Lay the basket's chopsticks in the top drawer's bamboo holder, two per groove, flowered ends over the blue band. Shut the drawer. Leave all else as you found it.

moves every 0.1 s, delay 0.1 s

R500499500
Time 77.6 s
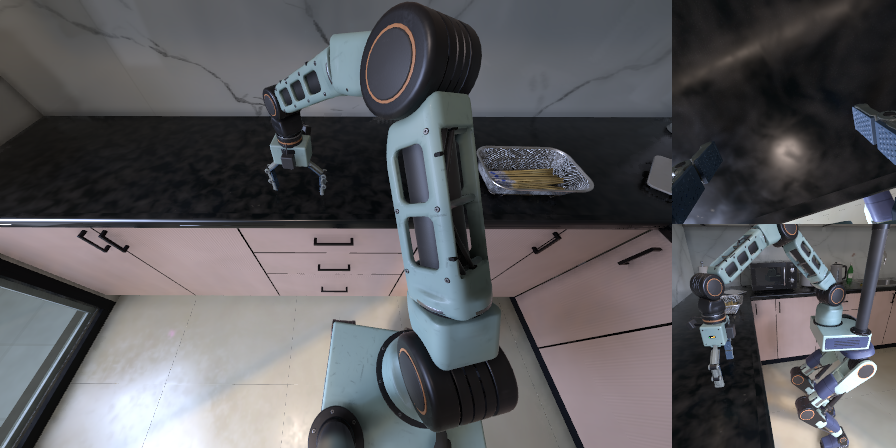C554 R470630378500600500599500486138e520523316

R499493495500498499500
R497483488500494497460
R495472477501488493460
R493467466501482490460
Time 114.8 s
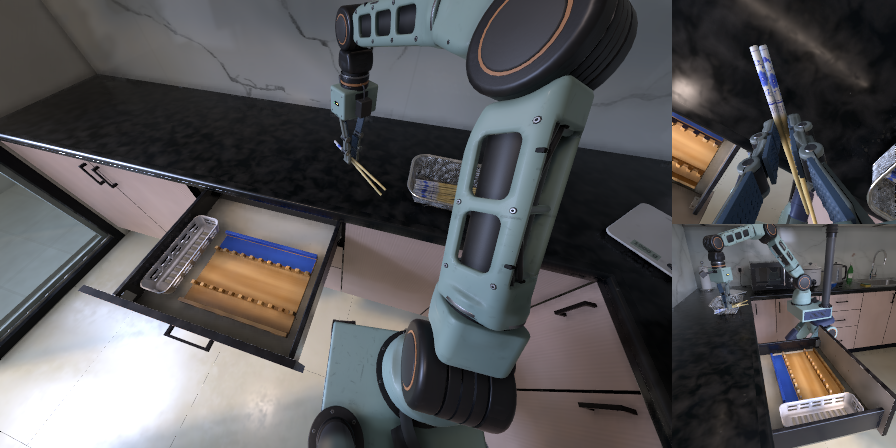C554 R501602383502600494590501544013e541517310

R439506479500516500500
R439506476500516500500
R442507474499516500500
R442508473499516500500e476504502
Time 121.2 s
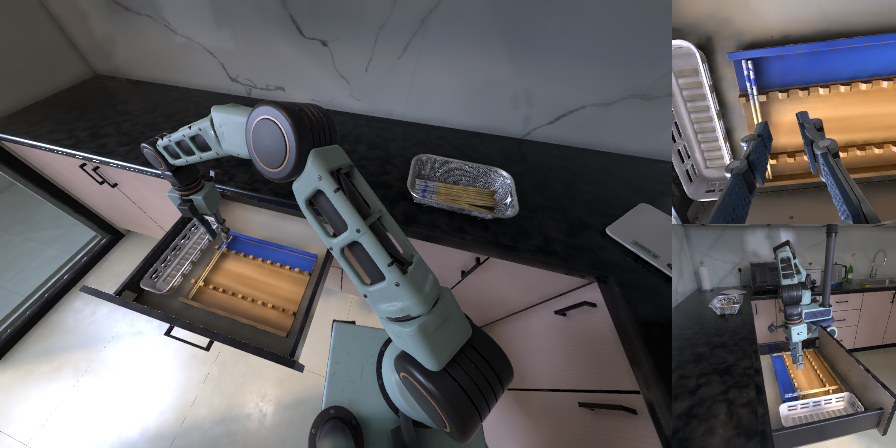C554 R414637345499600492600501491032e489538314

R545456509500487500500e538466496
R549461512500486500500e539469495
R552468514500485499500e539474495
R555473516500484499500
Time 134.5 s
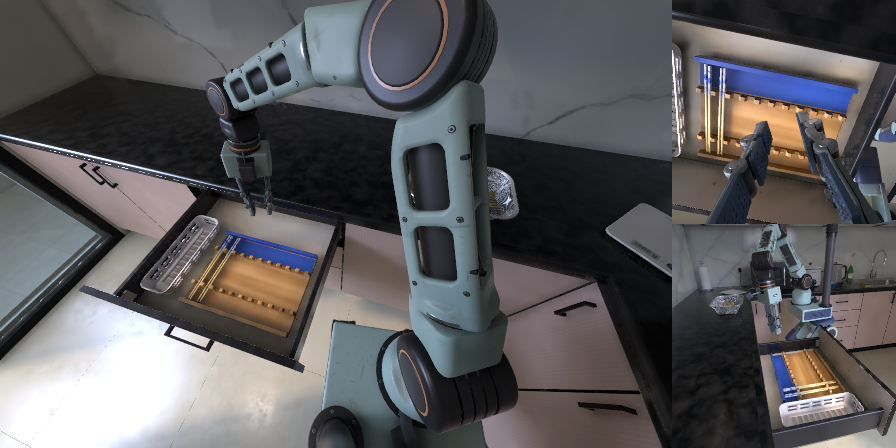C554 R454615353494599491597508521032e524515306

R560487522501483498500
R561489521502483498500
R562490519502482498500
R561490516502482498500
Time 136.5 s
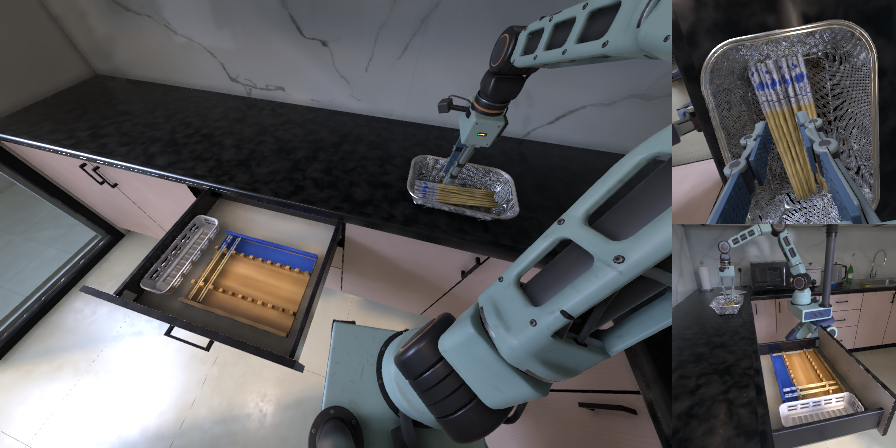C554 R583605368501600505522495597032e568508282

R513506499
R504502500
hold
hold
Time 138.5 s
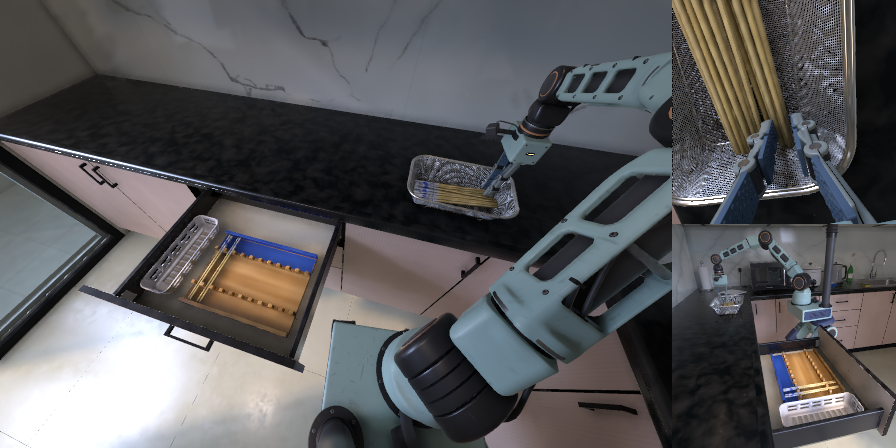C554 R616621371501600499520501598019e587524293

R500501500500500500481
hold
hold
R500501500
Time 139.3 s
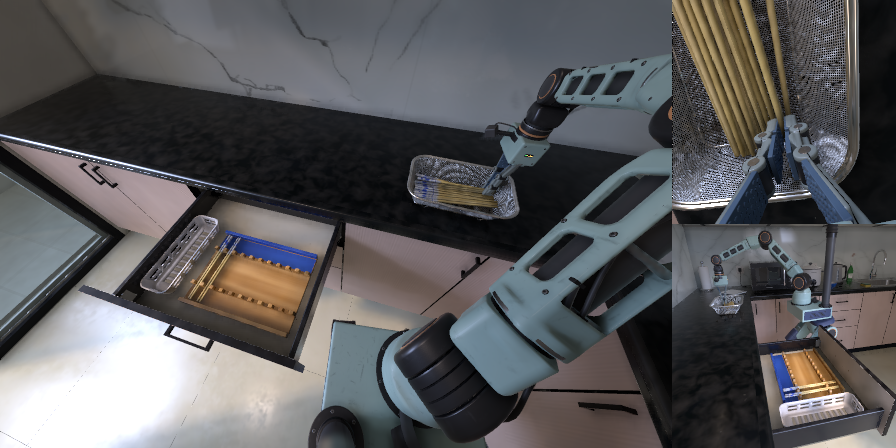C554 R616621371501600499520501598004e587524293

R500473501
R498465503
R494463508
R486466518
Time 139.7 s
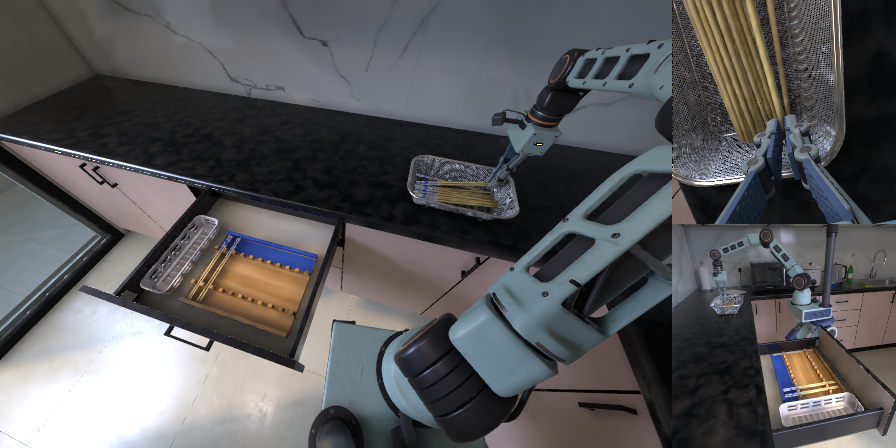C554 R616609372501600499520501598005e584521292

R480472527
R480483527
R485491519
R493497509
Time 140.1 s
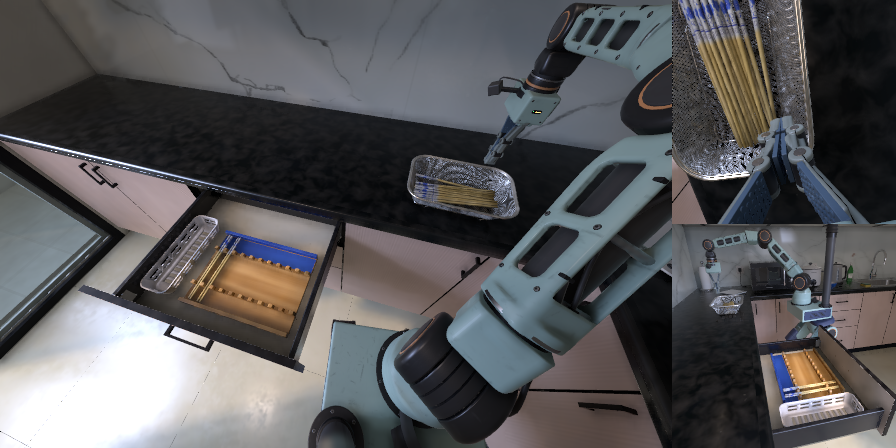C554 R608599382501600499520501598000e580524300

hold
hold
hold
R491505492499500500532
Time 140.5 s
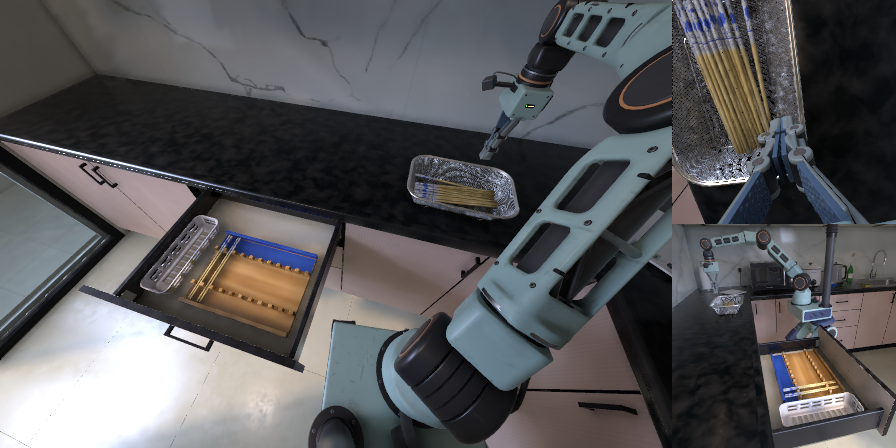C554 R607598383501600499520501598000e580524300

R481511484497500500500
R473515478497499501500
R471517475496499501500
R475514477496499501500
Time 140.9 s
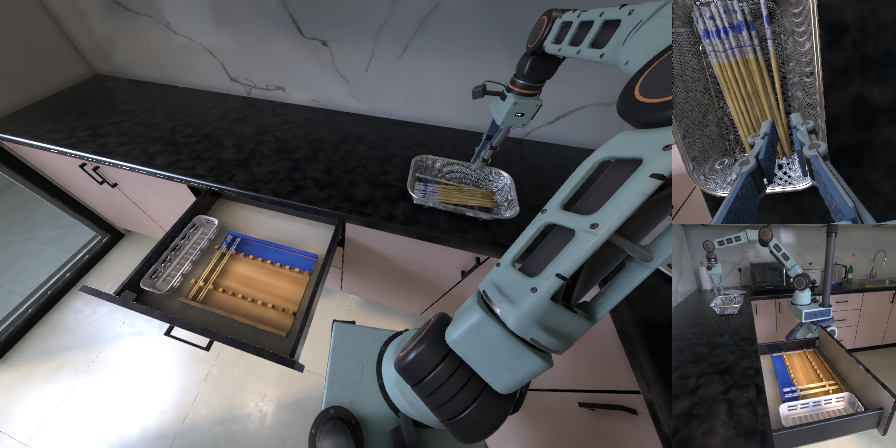C554 R599604376500600495519505598031e577518295

R482510485
R491506492499500501500
hold
hold
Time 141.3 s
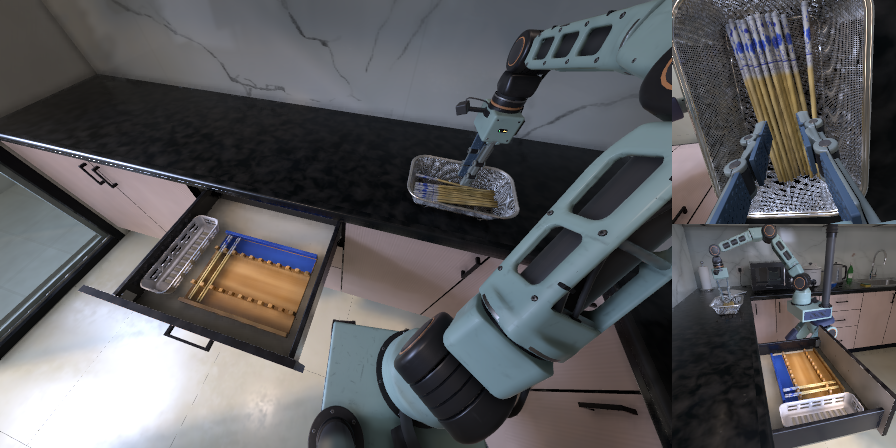C554 R592607370499600493518507598032e575515293

hold
R496505511495502501478
R492510522491505502500
R490515529489506502500
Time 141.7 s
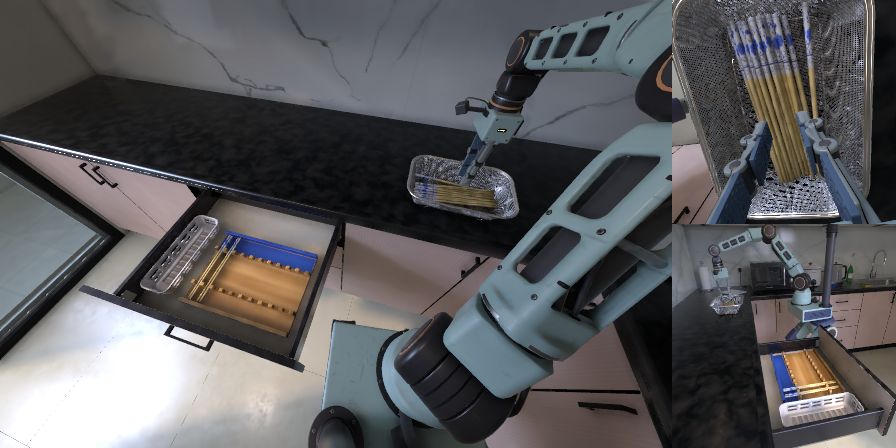C554 R591608374498599488520512597028e576521301

R489514527489506502500
R490516522491505502500
R492518515493504501500
R496516505
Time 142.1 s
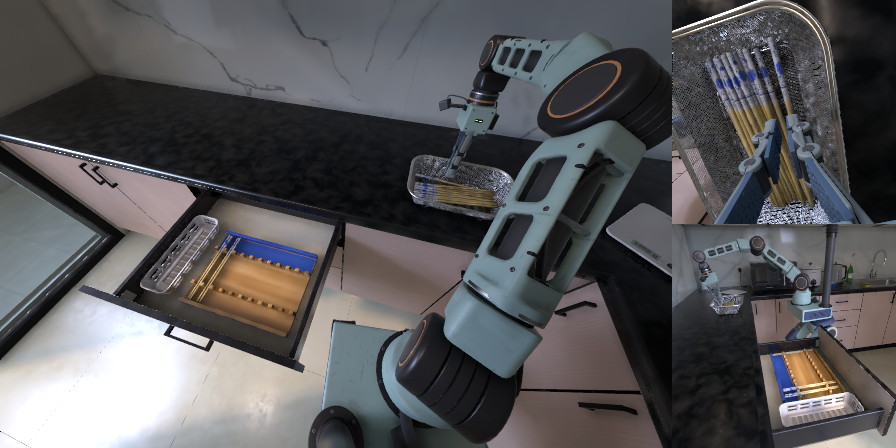C554 R587615384493596474528527592010e576538318

R498514499
R500512496
R500509497
R499505498
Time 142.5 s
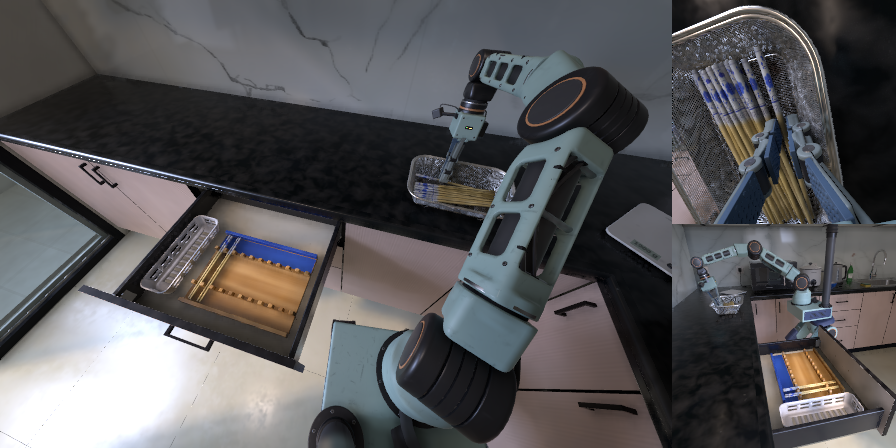C554 R586621384493596472529529591010e576538318

hold
hold
R500500500500500501490
hold
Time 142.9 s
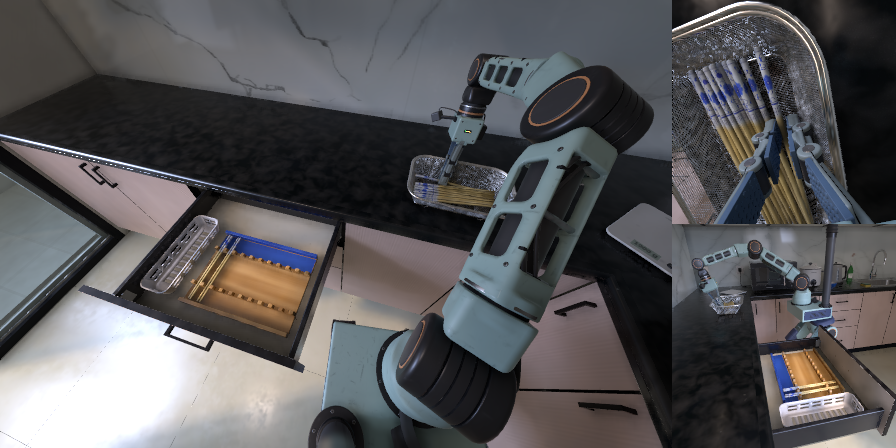C554 R586622383493596472529529591010e577538318

R500500500500500500500
hold
hold
hold
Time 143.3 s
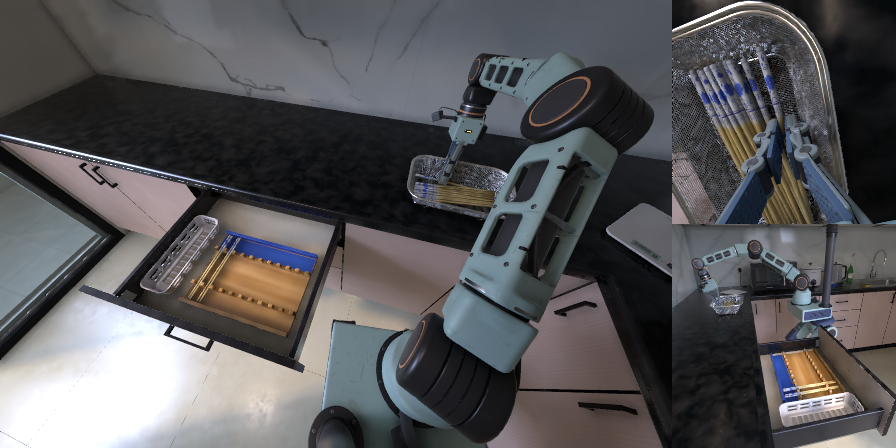C554 R586622383492596472529529591006e577538318

R500499501
R500489502
R501477503
R504468504501500500500
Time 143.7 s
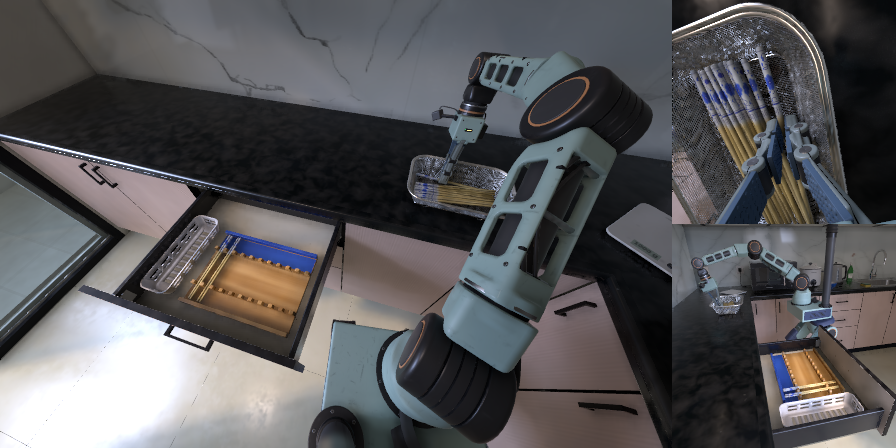C554 R586617384492596473529529591006e576538318

R508467505502500499500
R517469505505500498500
R526473505509500497500
R536479504512500497500
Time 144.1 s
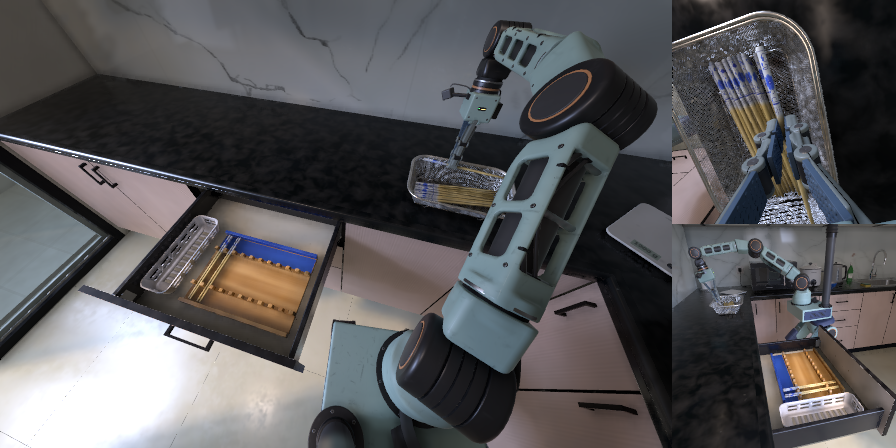C554 R591605386494597478529523593006e576534315

R540485504514500496500
R535490503513500496500
R524492502509500497500
R512496501505500498500
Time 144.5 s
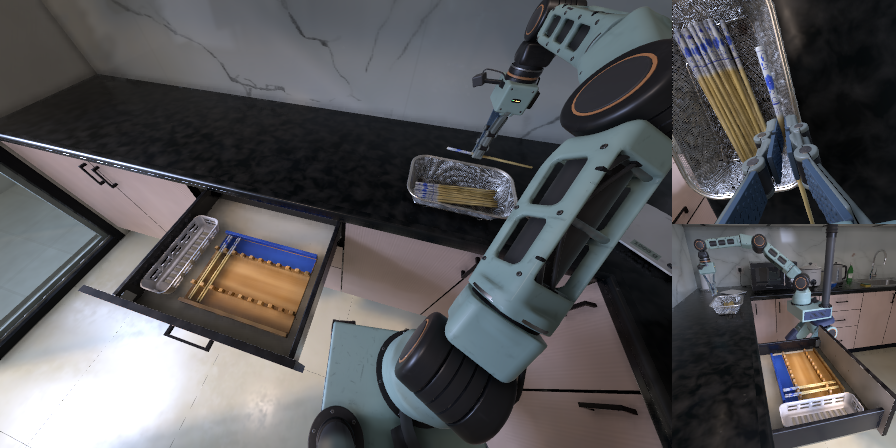C554 R606599387499600496530504595006e579528306

hold
hold
hold
R485501500499503500500
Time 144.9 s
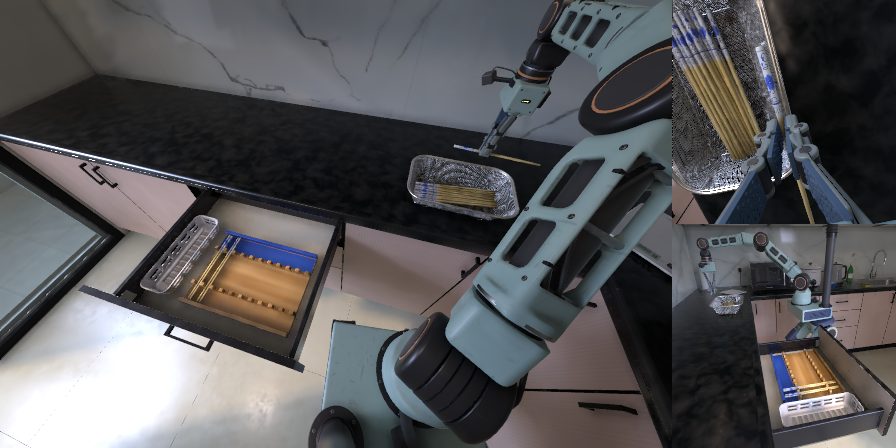C554 R608598387501600499530501595006e580527305

R469501500499507500500e491490495
R452500500500511499500
R443500499500514499500
R435500499499516500500
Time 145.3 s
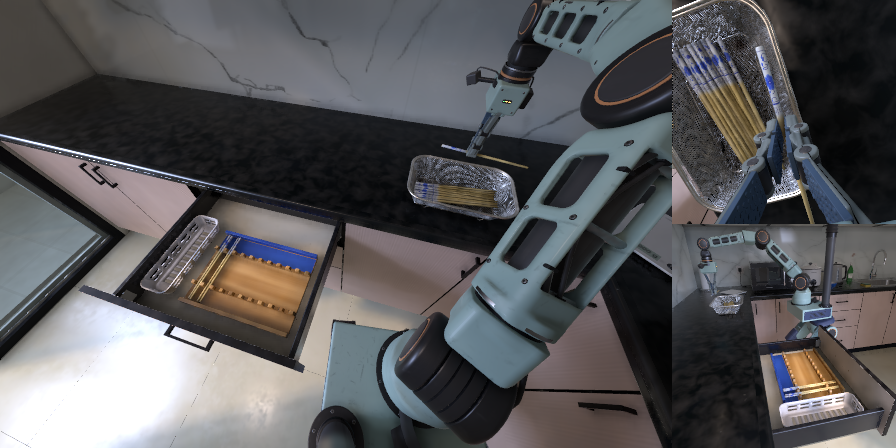C554 R593599387501600499541501591006e572520303

R434500500499516500500
R436501500499516500500
R435501499500516501500
R436502497500516500500
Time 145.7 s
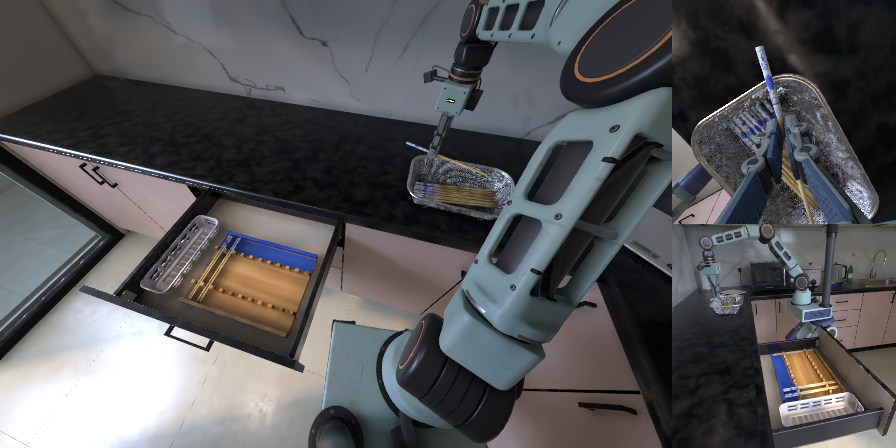C554 R565599388502600498562501578006e560515302

R435502495499516500500
R436503492499516500500
R436505489500516500500
R437506485500516500500
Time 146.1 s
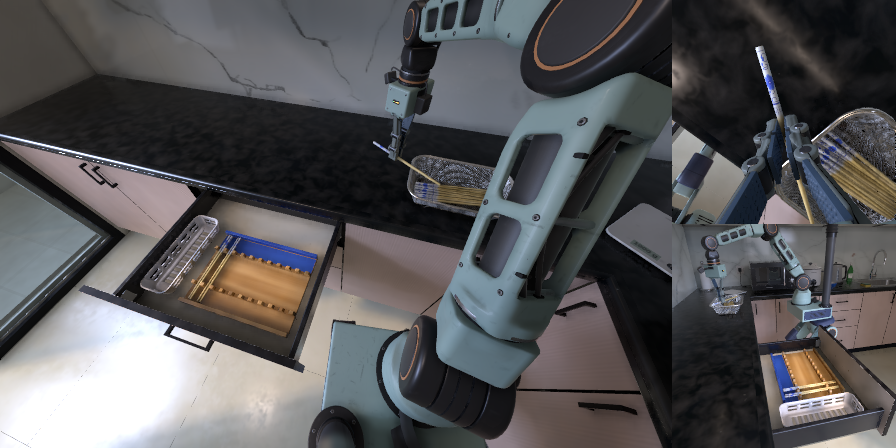C554 R536600385502600497579500561006e548512302

R437508482499516501500e481497498
R440509478499516501500
R442510476499516500500
R442512472499516500500
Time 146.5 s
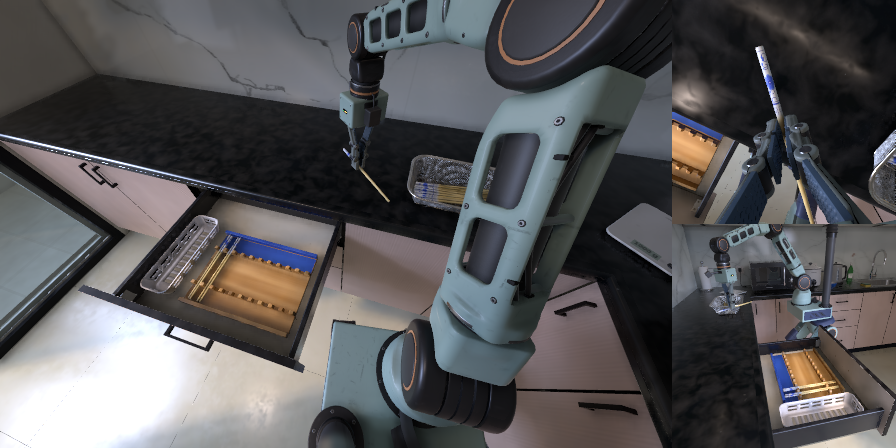C554 R506604376501600496593500538006e539510301

R444513470499515500500
R446513468500515500500
R445513467500515500500
R445514466499515501500
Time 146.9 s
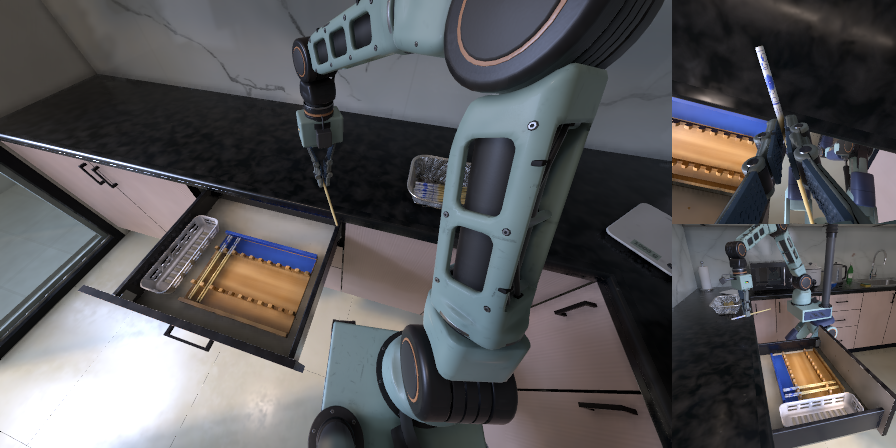C554 R485609364501600496598500519006e529509299

R445514467499515501500
R446514467499515500500
R445515467499515500500
R446519470499514500500
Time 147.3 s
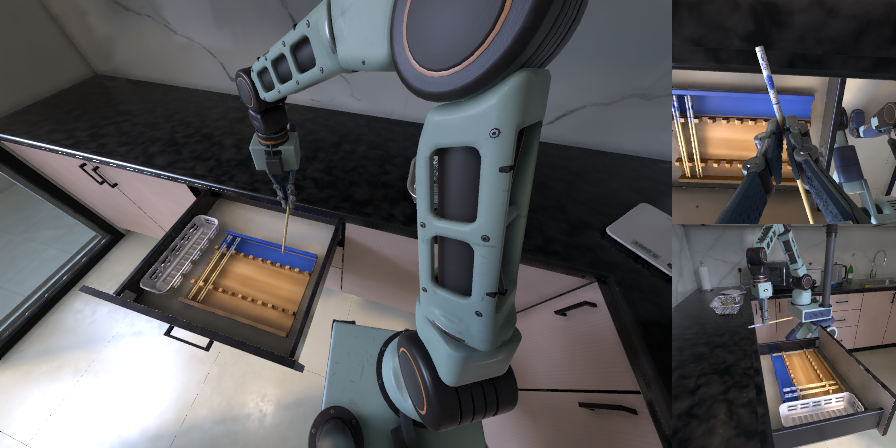C554 R461616350500600495600500497006e518511299

R446523472499514501500
R447528475500512501500e468518511
R449533480500510500500
R453542488500508501500
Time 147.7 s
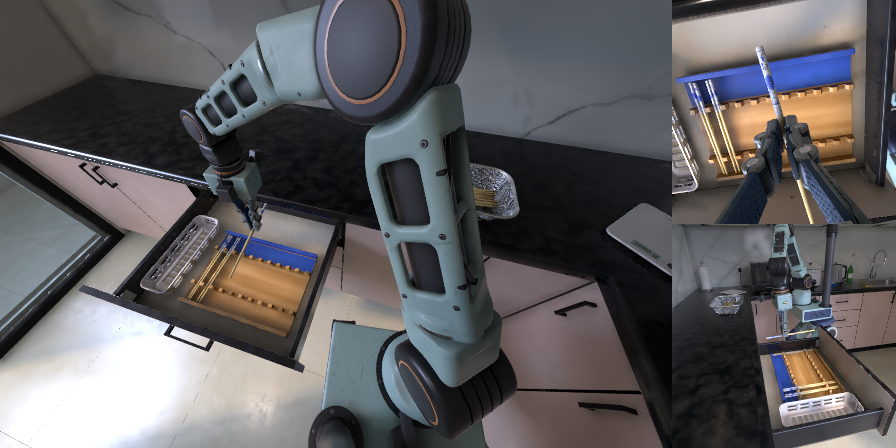C554 R437626338499600494598499478006e503519304

R458548494500505501500
R463552501
R468554505501501501500
R476548505
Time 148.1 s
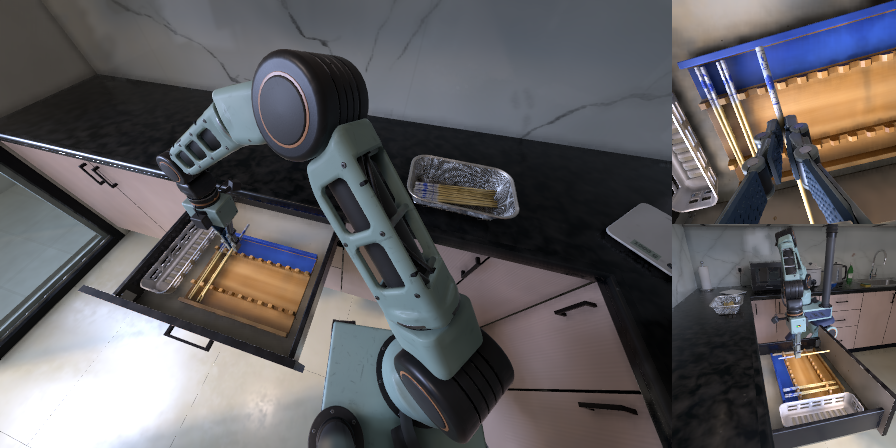C554 R418650336499600493596499472006e487535310

R483540503
R491532502
R497528501
R500521501
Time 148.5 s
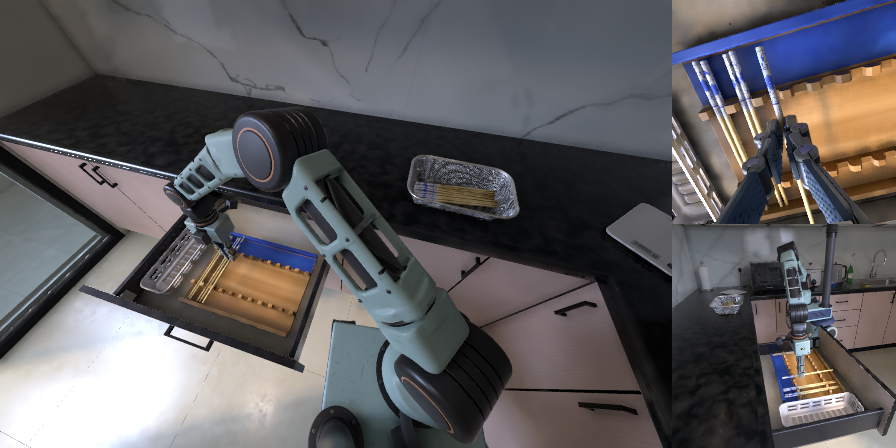C554 R413664337499600494596500471006e480546312

R500515500500500500512
R501508499
hold
hold
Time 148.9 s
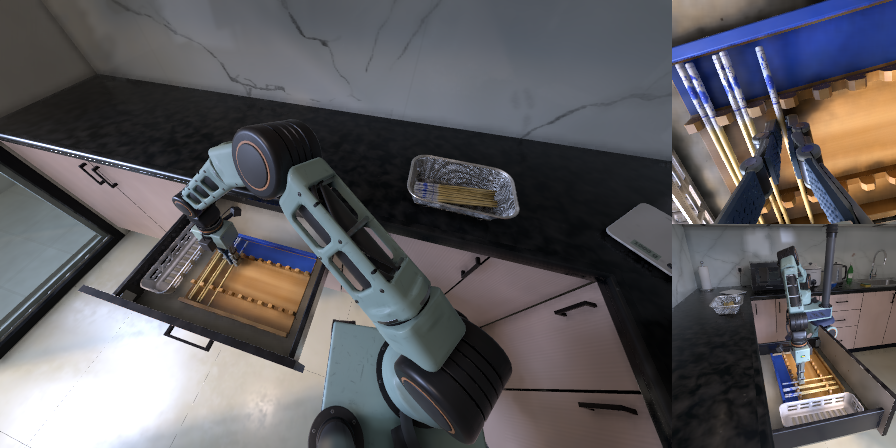C554 R413670337499600494596499471018e479548313

hold
hold
hold
hold
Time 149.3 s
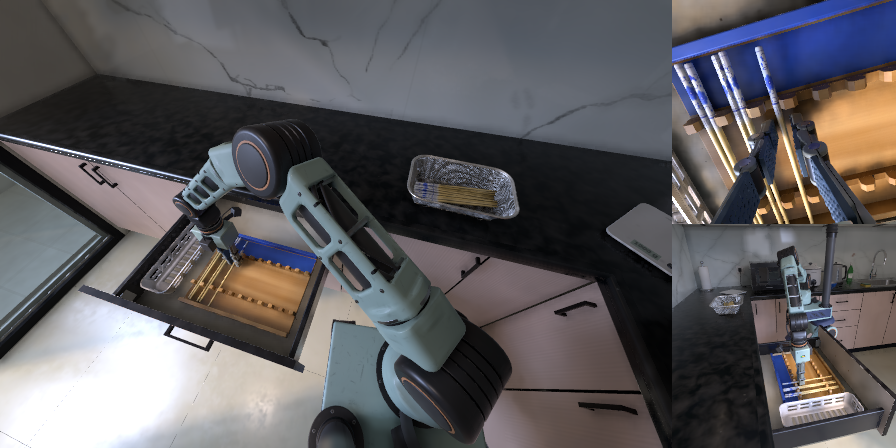C554 R413670337499600494596500471018e479548313

hold
R500486501
R503471502500499500514e512484500
R514459504500495500500e521473500
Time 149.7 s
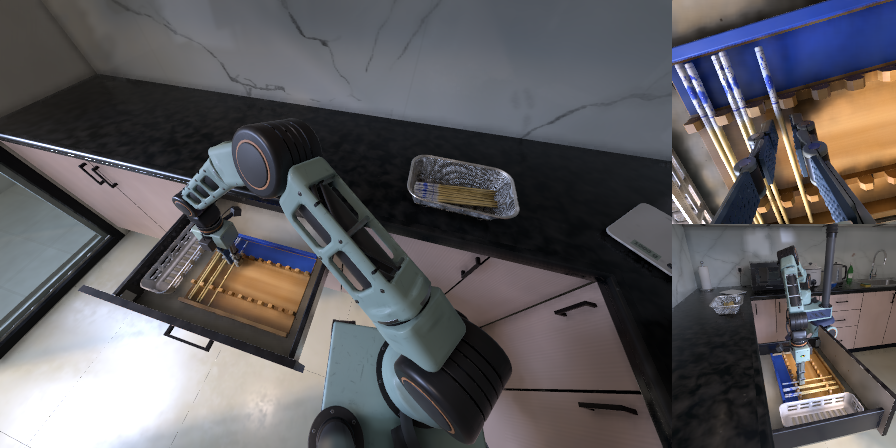C554 R413665337498600494596500472018e482545312

R525454506500492500500e528466497
R531448506500490500500
R534448506500489500500
R537448508500488500500
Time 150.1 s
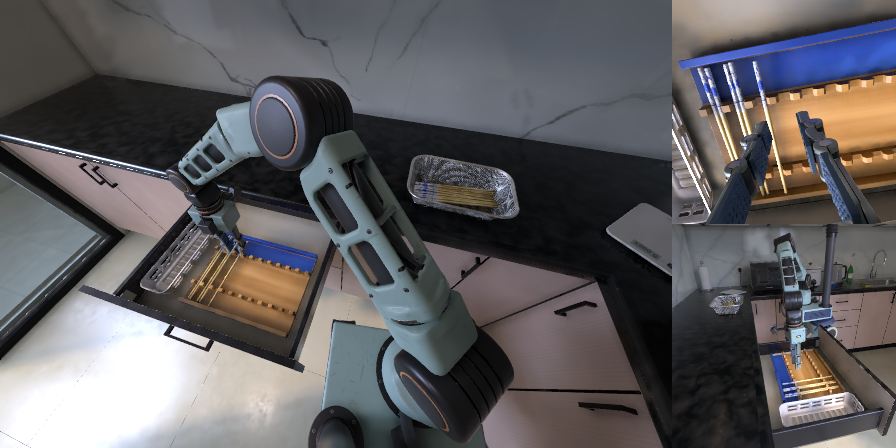C554 R424645339499600495599500484032e495529310

R540451510500487499500
R543456513499486499500
R547460516499485500500
R551467519500484500500
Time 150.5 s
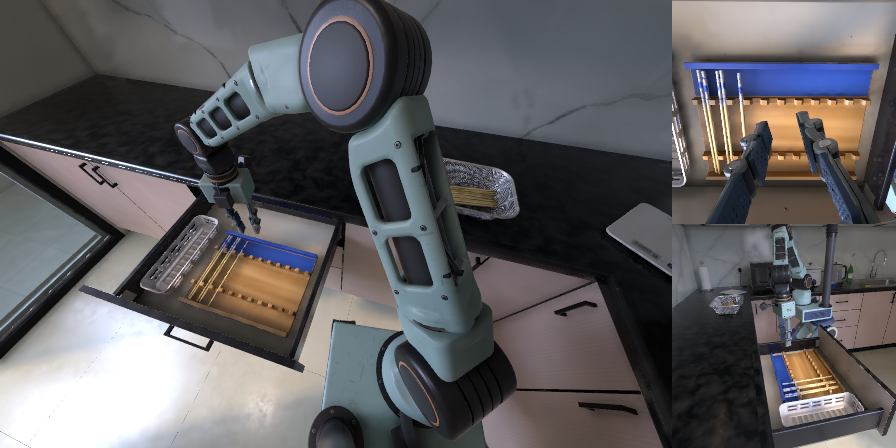C554 R442625344500600495600501503032e512516304

R554472521500484499500
R555479523500484499500
R556484525500483500500
R557487526500482500500e530493496
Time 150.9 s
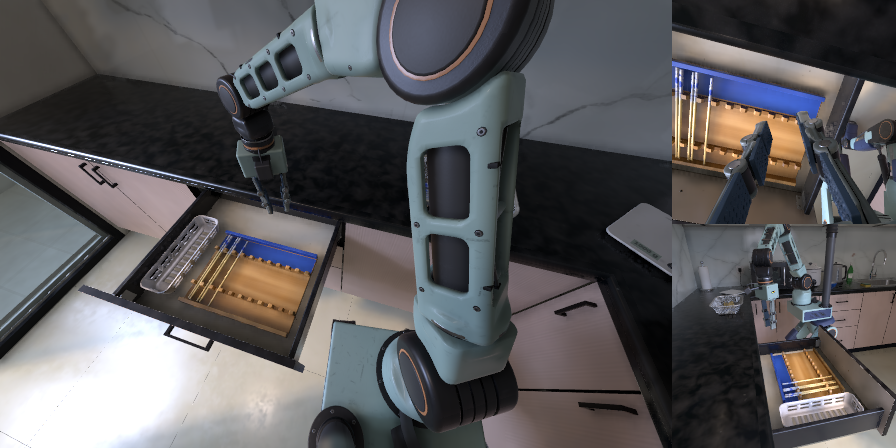C554 R466613353500600496596501527032e526510300

R558489525500483500500e529495496
R559490522501483500500
R560490520501482500500
R561489517501481500500
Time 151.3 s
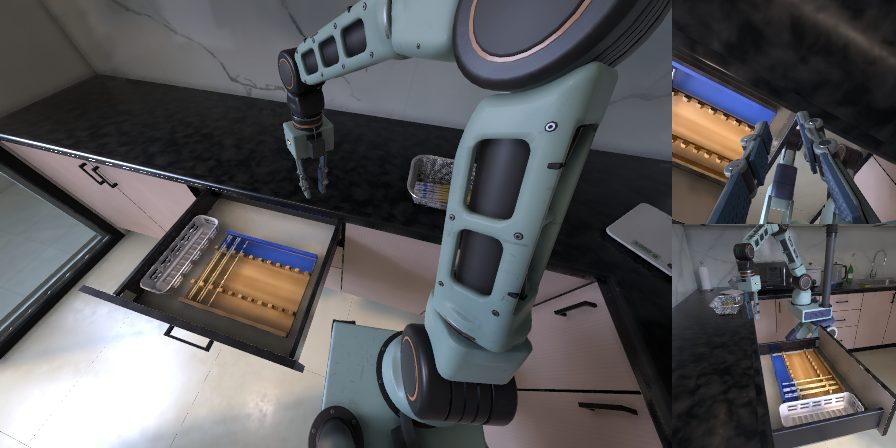C554 R491608363500600497586501551032e538507296

R560490514500482500500
R561490511500482500500
R562490509501481500500
R562490507501481500500
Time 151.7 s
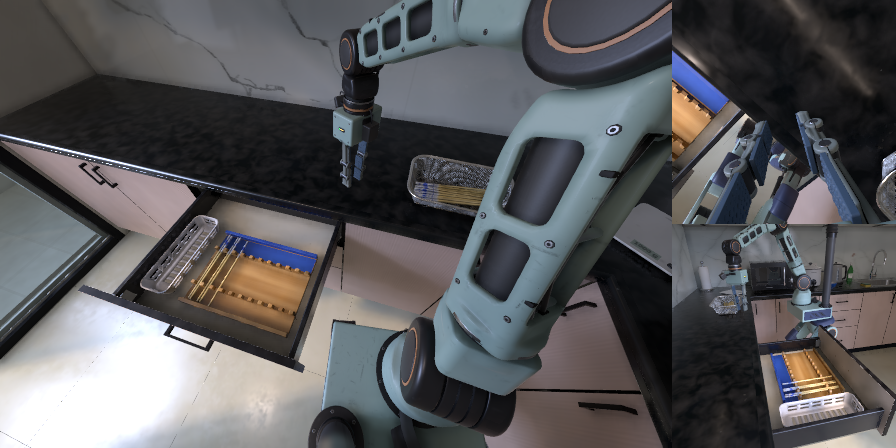C554 R518604369500600497568502573032e547506291

R562490505501481500500
R564491504501481500500
R562492502500482500500
R561495502500483499500e522504497
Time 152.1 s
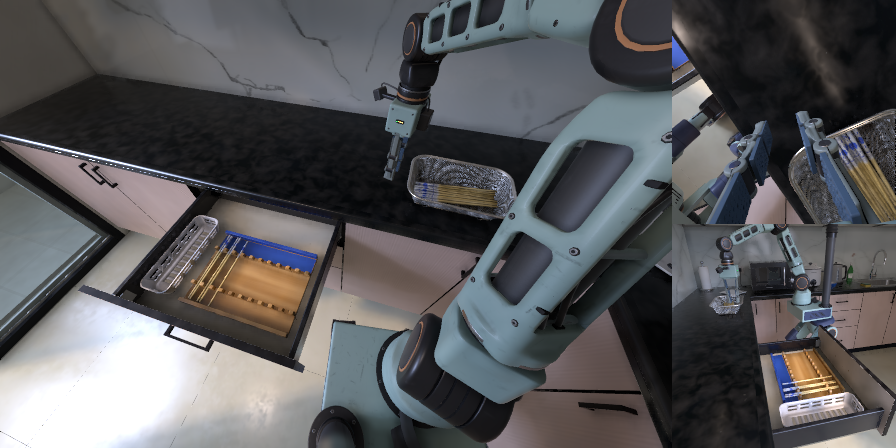C554 R549599370500600498543502590032e554505287

R559500503501485499500
R555505502501489500500
R549509501500491500500
R546513501500493499500
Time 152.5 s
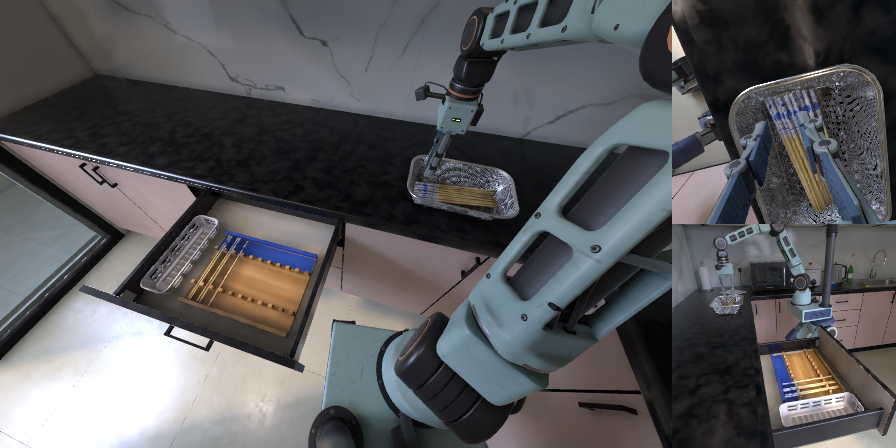C554 R570600371500600499527501596032e564508288

R544516501500495499500
R536514500500496500500
R526511500
R513506500501499499500
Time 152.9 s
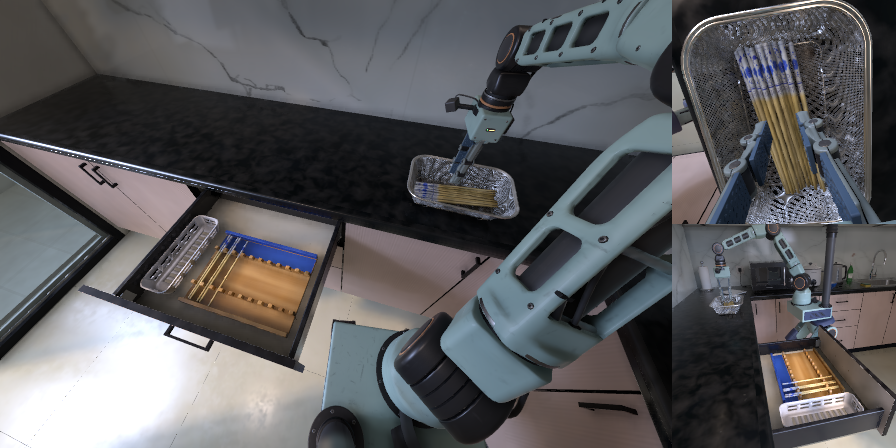C554 R587606371500600498519502598032e571512290

hold
hold
hold
R498506508491501502493
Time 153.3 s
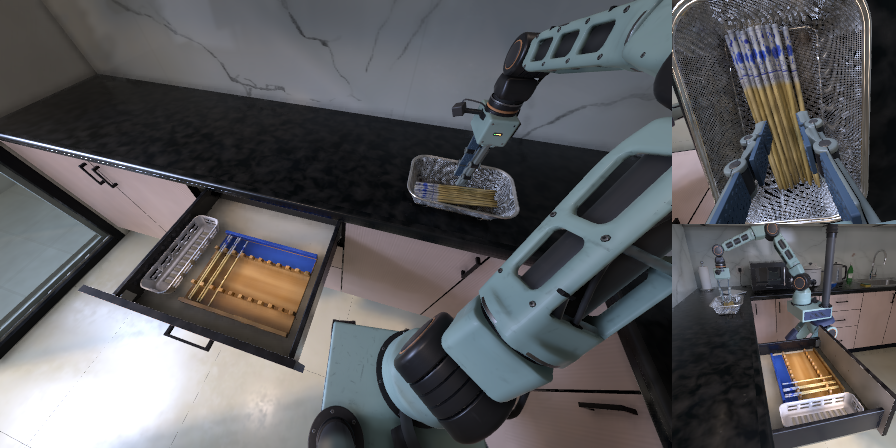C554 R589607371500600499519501598032e572512289

R495512516483501504500
R494517522478502504500
R493516520478502504500
R493518514482501503500
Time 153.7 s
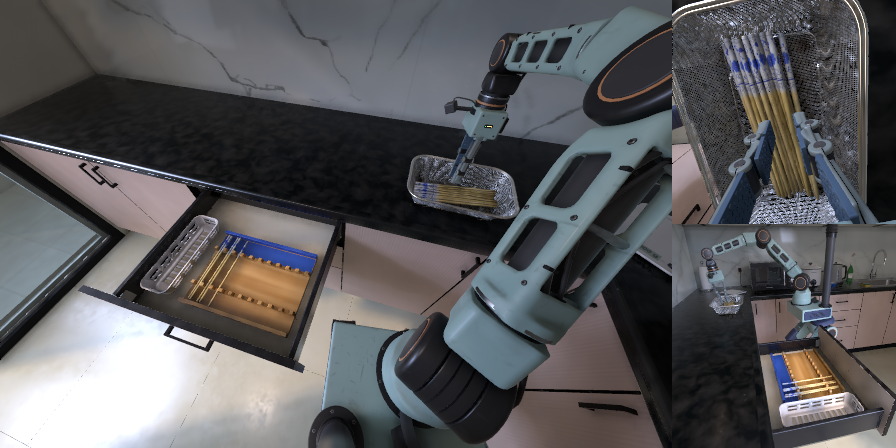C554 R588612378495597475521526594025e576533314

R495519507487501502500
R496516500493501501500
R497514497
R499510495
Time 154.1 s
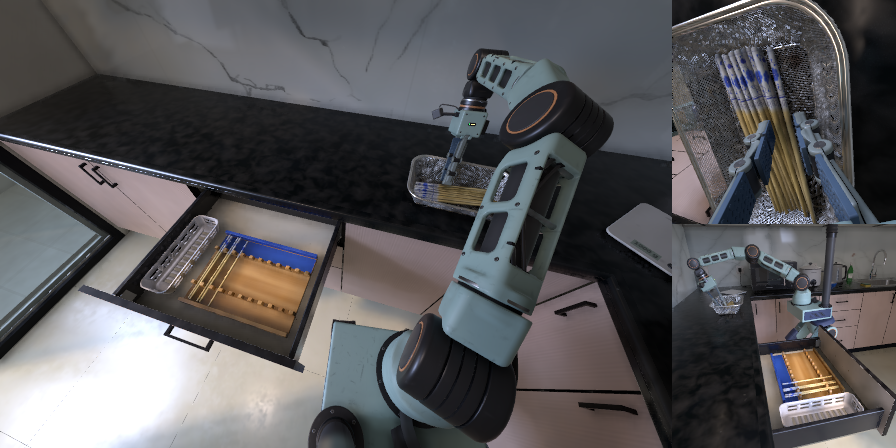C554 R586619380491591459521542588025e575544323

R500508496500500500500
R500505497
R500502499500500500475
hold
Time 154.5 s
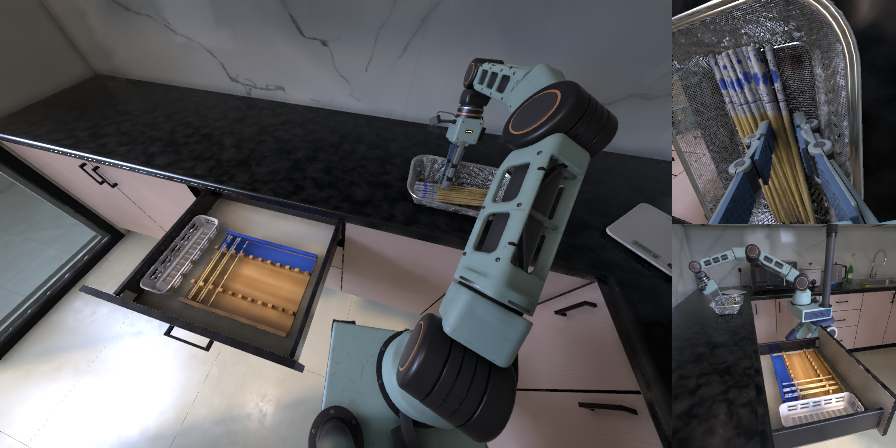C554 R586622379491591459521542589025e576544322

hold
R500503501
hold
hold
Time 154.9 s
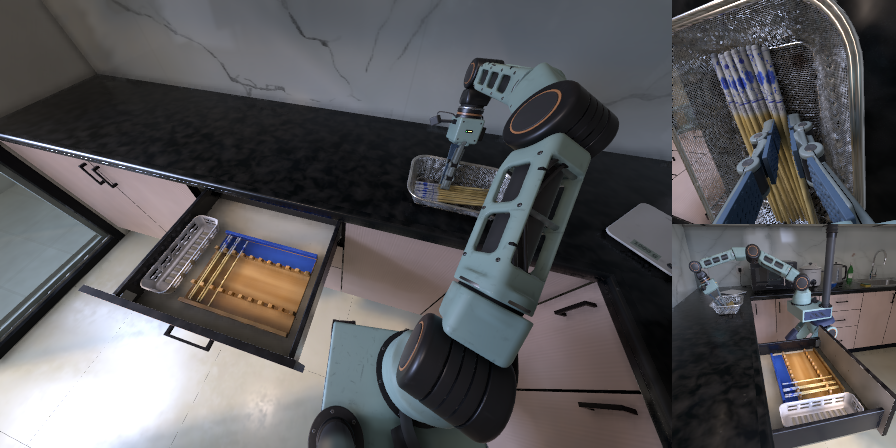C554 R586622378491591459521542588012e576544322

hold
hold
hold
hold
